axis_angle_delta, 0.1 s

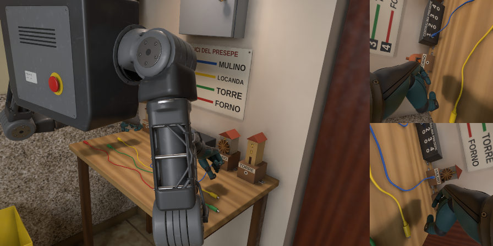R 394 -224 822, 16 -56 -81, 97 25 2, 12, tips 17 28 107, 18 66 108, 6 44 74, -10 40 66. L 503 329 821, 37 46 -81, -79 61 -2, 12, tips 17 -28 107, 18 -66 107, 6 -43 74, -10 -40 66. Base. Camera -394 -597 1308, 79 53 -32, 57 -82 6

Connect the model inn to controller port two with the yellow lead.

right position: -2.7 -1.3 -0.9; rotation: 0.02 0.03 -1.00 13.7; gripper: 1.2; thumb: 0.0 0.0 0.0; index: -0.1 0.0 0.0; middle: 0.0 0.0 0.0; ring: 0.0 0.0 0.0
left position: -1.7 3.8 -0.9; rotation: -0.02 0.05 1.00 13.8; gripper: 1.1; thumb: 0.0 0.0 0.0; index: 0.0 0.0 0.0; middle: 0.0 0.0 0.0; ring: 0.0 0.0 0.0
base: 0.0 0.0 0.0
